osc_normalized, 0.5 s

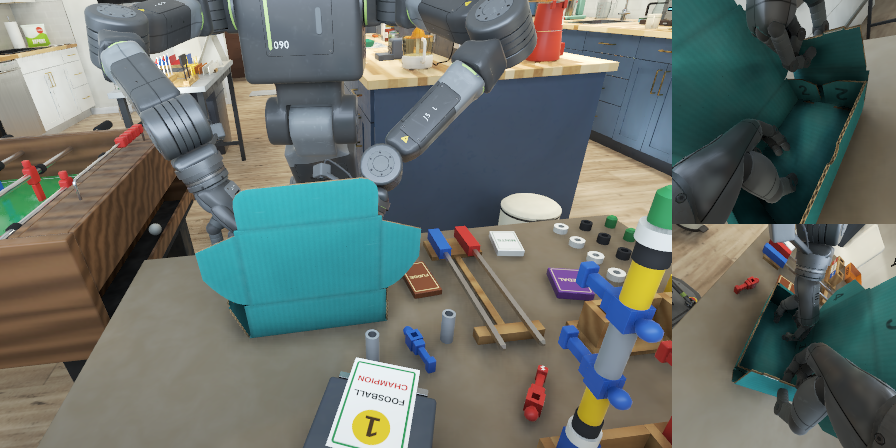R 554 -29 100, 7 -29 -96, -1 96 -29, 0, tips 17 35 108, 20 50 104, 7 45 62, -10 44 55, -22 42 50. L 517 114 17, -4 -15 -99, -94 35 -2, 35, tips 15 -24 123, 23 -74 125, 6 -74 124, -10 -40 65, -21 -39 59. Base. Camera 1056 201 450, -87 -12 -48, -11 99 -5

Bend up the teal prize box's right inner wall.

[0.058, -0.252, -0.095, 0.324, 0.001, 0.009, 1.00, -0.021, -0.109, 0.086, -0.014, 0.042, 0.029, 0.000, 0.000, 0.000, 0.000, 0.000, 0.000, 0.000, 0.000, 0.000, 0.003, -0.006, -0.001, 0.000, 0.000, 0.000, 0.18, 0.000, 0.000, 0.000, 0.000, 0.000, 0.000, 0.000, 0.000, 0.000, 0.000, 0.000, 0.000, 0.000, 0.000, 0.000, 0.000, 0.000, 0.000]
